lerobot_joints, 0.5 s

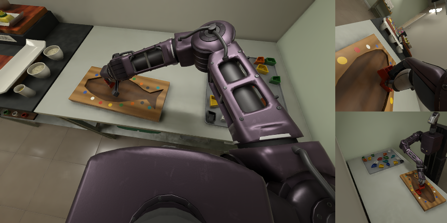R joints 93 -12 -109 87 45 -39 49, 429 290 79, 30 10 -95, 25 95 18, 0, tips 14 34 104, 20 45 105, 6 45 105, -9 36 47, -18 35 43. Torso joints 660. Base. Camera 111 6 498, 41 4 -91, 11 -99 0
{"j1.pos": 93.2, "j2.pos": -11.8, "j3.pos": -108.9, "j4.pos": 87.0, "j5.pos": 45.4, "j6.pos": -38.9, "j7.pos": 48.7, "grip.pos": 0, "thumb_x.pos": 13.6, "thumb_y.pos": 34.0, "thumb_z.pos": 104.3, "index_x.pos": 19.6, "index_y.pos": 45.1, "index_z.pos": 104.9, "middle_x.pos": 5.6, "middle_y.pos": 44.6, "middle_z.pos": 105.1, "ring_x.pos": -8.9, "ring_y.pos": 35.7, "ring_z.pos": 46.8, "little_x.pos": -18.3, "little_y.pos": 34.9, "little_z.pos": 42.9, "t1.pos": 659.7, "forward.pos": 0.0, "left.pos": 0.0, "turn_left.pos": 0.0}

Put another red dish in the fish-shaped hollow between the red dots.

{"j1.pos": 80.8, "j2.pos": -12.7, "j3.pos": -98.8, "j4.pos": 81.1, "j5.pos": 44.7, "j6.pos": -43.0, "j7.pos": 31.0, "grip.pos": 0, "thumb_x.pos": 15.7, "thumb_y.pos": 49.0, "thumb_z.pos": 98.3, "index_x.pos": 17.8, "index_y.pos": 36.9, "index_z.pos": 101.4, "middle_x.pos": 4.7, "middle_y.pos": 37.2, "middle_z.pos": 101.4, "ring_x.pos": -9.1, "ring_y.pos": 35.9, "ring_z.pos": 46.4, "little_x.pos": -18.0, "little_y.pos": 34.9, "little_z.pos": 43.1, "t1.pos": 663.2, "forward.pos": 0.0, "left.pos": 0.0, "turn_left.pos": 0.0}
